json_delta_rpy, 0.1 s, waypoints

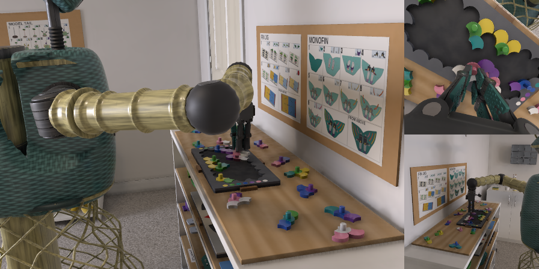R 617 -111 84, 0 1 -100, -32 95 1, 12. Base. Camera 329 -1420 479, 12 96 -26, 99 -13 -5

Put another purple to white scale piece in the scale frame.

{"arm": {"position": {"x": 1.3, "y": -3.9, "z": -12.2}, "rotation": {"roll": -0.4, "pitch": 0.1, "yaw": 0.1}, "grip": 0.00}, "base": {"forward": -0.1, "left": 0.0, "turn_left": -0.1}}
